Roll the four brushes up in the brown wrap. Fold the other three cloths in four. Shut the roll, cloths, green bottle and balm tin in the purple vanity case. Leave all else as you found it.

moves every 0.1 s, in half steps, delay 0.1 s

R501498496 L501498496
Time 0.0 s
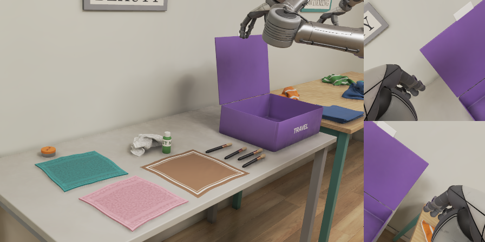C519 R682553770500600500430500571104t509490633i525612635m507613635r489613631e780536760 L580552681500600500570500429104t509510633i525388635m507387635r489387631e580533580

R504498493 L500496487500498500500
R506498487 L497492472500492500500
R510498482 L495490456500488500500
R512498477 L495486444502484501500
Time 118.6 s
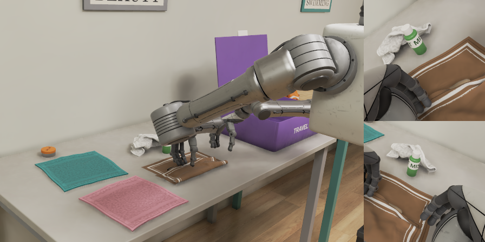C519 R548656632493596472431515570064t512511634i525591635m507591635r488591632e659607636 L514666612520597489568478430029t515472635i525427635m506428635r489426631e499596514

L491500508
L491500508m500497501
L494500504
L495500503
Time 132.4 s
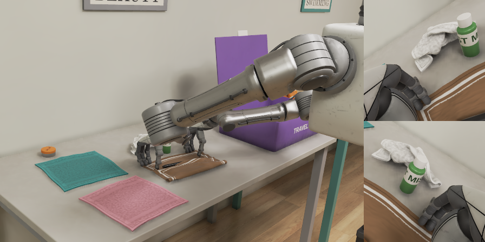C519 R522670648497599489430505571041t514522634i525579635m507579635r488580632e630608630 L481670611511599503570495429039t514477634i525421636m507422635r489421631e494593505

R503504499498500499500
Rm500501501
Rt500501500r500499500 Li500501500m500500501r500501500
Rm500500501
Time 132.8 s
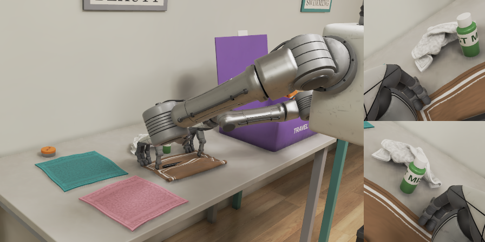C519 R522670648496599489430505571040t514523634i525579635m506579635r488579632e630608630 L481670611510599503570495429038t514477634i525422636m507422635r489421631e494593505

Rm500501501 Lt500499500m500499501
Rt500501500r500498500 L503506497t500498500i499502500r500502500
Rt500506499i500498500m500500501r500496500 Lt500494499i499504499m500501500r500506500
R503504497t501513498i499493499m500497500r500496500 L504504495t501487497i499508498m500503499
Rt502522495i499488498m500494499 Lt502480495i499511497m500506499r500504500
R506504496t501518495i499489498m500494499r500497500 L504504495t502477493i499512497m500507499r500502500
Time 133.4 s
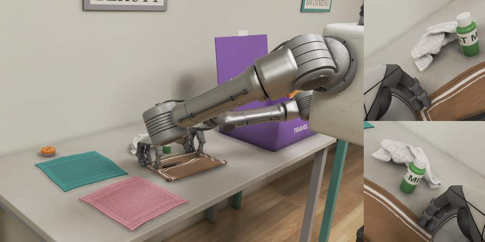C519 R522670648497599489430505571023t516535632i524572634m506576634r488575632e630608630 L482670611511599503570495429020t516464632i524430634m507425633r489427631e494594505

R506502496500500500500t501516495i499490498m500493499r500496500 Lt501483494i499510497m500506499r500502500
R505502497t499505499i500496499m500496500r500495500 L506502496t499494498i500505499m500504500r500504500
R505502497t497484505i501506502m500503502r500499500 Lt498501501i500502500r500504500
Rt497483506i501506503m500501502r500499500 Lt498501502m500502501r500504500
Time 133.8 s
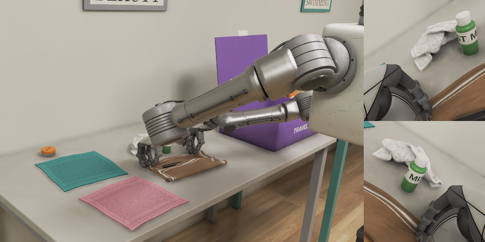C519 R522670647496599489430505571008t518544630i524566633m507571633r489571631e631608630 L482670611511599503570495429000t519451628i524438632m507432633r489431631e494594505

R505502497t498490504i501505502m500503502r500498500 L503502497t499496500i500504500m500503501r500503500
R505502497500500500500t500508498i500496499m500499500r500497500 L506502496t499492498i500506499m500504500r500503500
Rt502522493i499489497m500496499r500497500 L506502496502500501500t499493498i500507499m500504500r500503500
R504502495t503526490i498486496m500493499r500498500 Lt500491497i499508498m500504500r500504500
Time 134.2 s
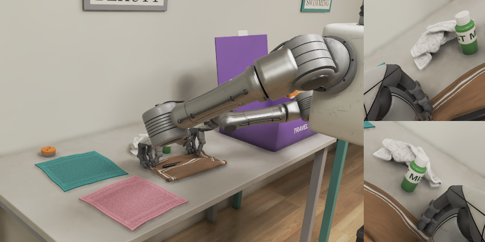C519 R523670647496599490430505571009t517543631i524565634m507570633r489568631e632608630 L482671610510599504570495429000t519450629i524439633m507436633r489436631e494594504

R504502495t501518493r500498500 L503502497t499493498
Rt500511495i499493497m500496499r500498500 L504502495t500491497i499508497m500503500r500503501
R505500497t500510496i499491497m500497499r500497500 Lt500493497r500503501
R505500497t500510496m500497500 L504502495t500490496i499510497m500503500
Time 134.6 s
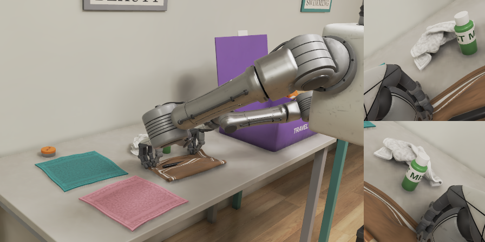C519 R523671646496599490430505571000t519553628i524562633m507564632r489565631e632609630 L483670610510599504570496428000t519449630i525440634m507439633r489440631e494594503

R503500497t500510496i499490497r500498500 Lt500491496
R503500497t500511495i499489496m500497500r500498500 L504502495t500487494i498512496m500503499r500501500
R503500497501500503500t500511495i499488496e497498501 L504502495500498500500t500486494i498513495m500503499
R503500497t500512495r500498501e499498504 Lt501486494m499503499r500501500
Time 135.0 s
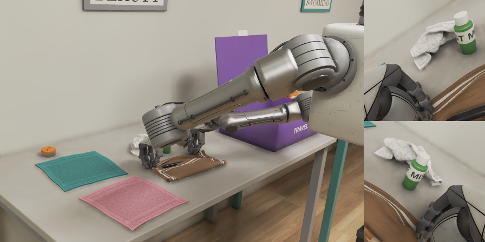C519 R524671646496599490430504571000t519553629i524562634m507561633r489562631e633609630 L483670610510599504570496429000t519448630i526440634m507441633r489442631e494595503

Rt500512495i499487496m500498500 L503502497t501486493i497514494m499503499
Rt500512494r500498500 L503502497t501485493m500504499r500501500
Rt500513494i498486495m500497499 Lt501485493
Rt500514494r500498500 Lt501485493
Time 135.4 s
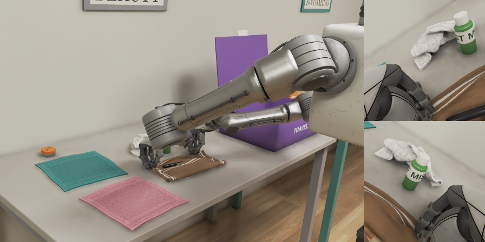C519 R524671646495599490430504571000t519554630i525562635m507559633r489560631e633608631 L483670610510599504570496429000t519448630i525440635m507443633r489443631e494595503

Rt500514494 Lt501485493r500501500
Rt501514493m499497499 Lt501485493
R503502499t501514492i497485494r500499500 Lt501485493i497515495
Rt501514492 Lt501485492i497515494
Rt501514493 Lt501484492m499503499
R503502499t501514493 Lt501484492i497516493m499503499r500501500
Rt501514493 Lt501484492
Rt501514493 Lt501484492
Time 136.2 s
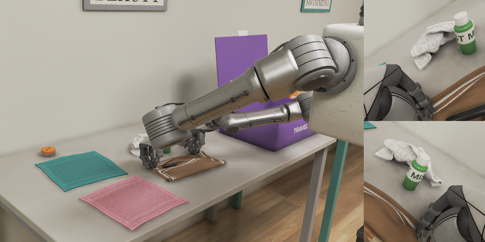C519 R524671646495599490430503571000t519554630i524562635m506558632r489558631e633609631 L483670610510599504570496429000t519448631i523440635m506445633r489445631e494595503

Rt501514493 Lt501484492
Rt501514493 Lt501484492
R503500499t501514493 L501502496500500500500t501484492
R503496499t501514493 L501498496501500503500t501484492
R505490497502500501500t501514493 L502492494t501484492
R505486497503500503500t501514493 L504486495501500503500t501484492
R506482496503500503500t501514493 L506482496503500503500t501484492
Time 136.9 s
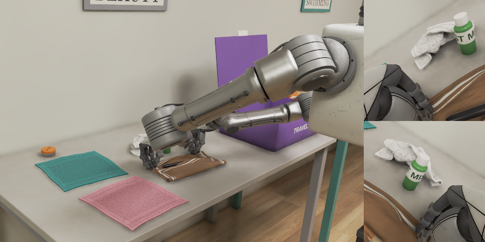C519 R524670646495599491430503571000t519554630i524562635m506558632r489558631e634609631 L483670609509599505570497429000t519448630i523440635m506445632r489445631e494595501

R506482496503500503500t501514493 L506482496503500503500t501484492e495492496
R506482494503500503500t501514493 L506482494503500503500t501484492
R506482494t498489505i501500501m501504503r500499500 L506482494t501484492
R507480492503500503500t498492505i501497501m501501503r500495500 L509480490501500503500t501484492
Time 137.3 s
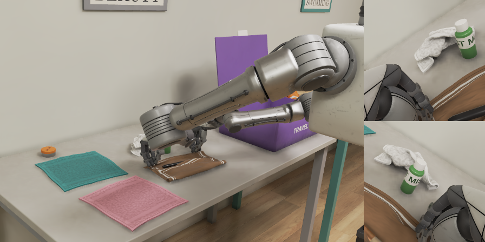C519 R525666645493599493430500571000t519554630i524562635m506558632r489558631e636609632 L484666608507599507570501429000t519448630i523440635m506446632r489445631e492594499

R509478490i501496500m501499502r500497500 L512478489503500503500t498510504i502501500m501496503r500501500
R514480488501500503500i500494500m500496501 L515480486t499506504i502504500m501499503r500504500
R515480486503500503500t500504499i500497499m500499500 L516480484504500501500i501505500m501500502r500499500
R512486489t502515494i498491496m499497498 L513486487t499502501i500503500m500499501
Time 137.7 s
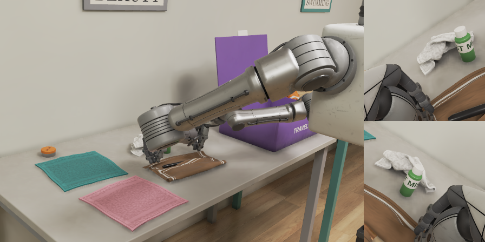C519 R527662643491599495430497571000t518545635i525558636m507557636r489555631e639609632 L486662606505599509570503429000t518454634i525441636m506443635r489447631e492594495

Rt502520492i498489495m500495497 Lt501488496i498508497m500504498
Rt502518493m500495498 Lt502477490i497513494m499507497
Rt500508497i499493498m500498500 L502498501t503476489i497514493m499508496
Rt500500499i499497499m500501500 Lt501486494i498509496m500504498
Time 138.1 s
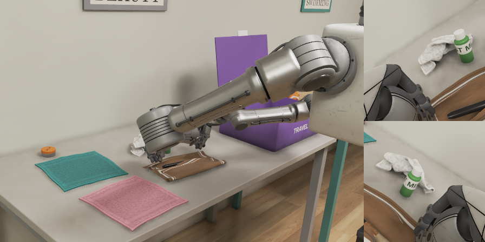C519 R528661642490599496430496571000t518550634i526558636m507556634r489555631e640609632 L487661605505599510570504429000t518451633i525443635m506446634r489444631e491594495

Ri499497499 L503496499499500502500t501496498i499504498m501500500
Lt500501500i499502499m500498501
hold
hold
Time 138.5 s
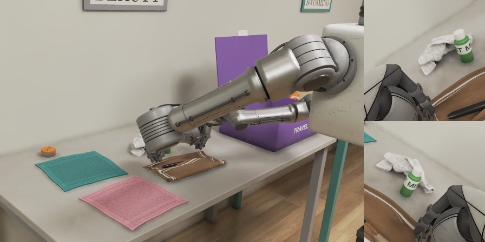C519 R528661642490599496430496571000t518547634i525558635m507556634r489555631e640609632 L487661605504599510570504429000t518453633i525442635m506446634r489444631e491594495

R500498500t500500499i500499500m500501501r500502500 L499498502t500501500i500501500m500498501r500499500
R497498501501500498500t499497500i500501500m500502501r500503500 L499498504t499504500i500499500m501497500r500497500
R497500503t498491501i500506500m500506501r500508500 L496500505497500501500t498509501i500495501m501492501r500493500
R497502503501500498500t499495501i500503500m500503500r500504500 L496502505t499505500i500498500m500496500r500497500
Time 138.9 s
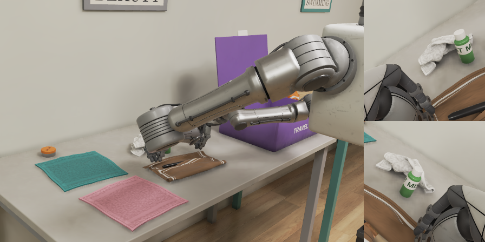C519 R527661642491600496430496571000t518545633i525558636m507558635r489557631e639609632 L487661606504599510570504429000t518455633i525441635m506444635r489442631e492594496

R497502503501500498500t499494500i500505500m500504500r500505500 L496502507498500499500t499506500i500496500m500495500r500495500
R496502505501500498500t500498500i500501500r500502500 L496502507498500499500t500502500i500499500m500498500r500498500
R496502505501500496500t499495500i500504500m500505500r500505500 L493502508496500501500t499505500i500495500m500495500r500495500
R496502505t500498500i500501500m500502500r500502500 L493504508t500502501i499498500m500497501r500497500
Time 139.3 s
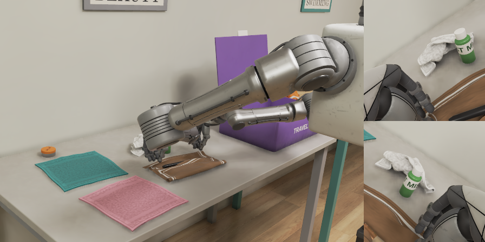C519 R526662643493600496430498571009t517538634i525563635m507563635r489563631e637609632 L486662607504600507570502429008t517462634i525437636m507438635r489437631e492593499

R494504504501500498500t499496500i500504500m500505500r500505500 L495504509497500501500t499505500i499495499m500495500r500495500
R494506504499500497500t500499500i500501500m500502500r500502500 L498504508497500501500t500502500i500498500m500498500r500498500
R497504503t499496500i500505500m500505500r500505500 L496504507t499504500i500495500m500495500r500496500
R499504504501500498500t500498500i500502500m500501500r500501500 L494506504497500501500t500501500i500498500m500498500r500498500
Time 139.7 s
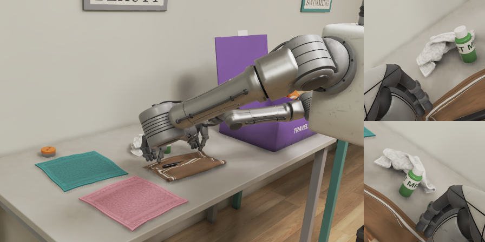C519 R525663645495600496430499571016t516535634i525566636m507567635r489567631e635608632 L484663609504600505570501429017t516466634i525433635m507433635r489433631e493593501

R497506501t499495500i500505500m500504500r500504500 L497506503t499504500i500496500m500495500r500495500
R497506501501500498500t500498500i500501500m500501500r500501500 L499506504t500502500i500499500m500499500r500498500
R500506500t499496500i500504500m500504500r500504500 L501506503t499505500i500496500m500496500r500496500
R502506501t499494500i500506500m500507500r500507500 L500506500t499507500i500493500m500494500r500494500
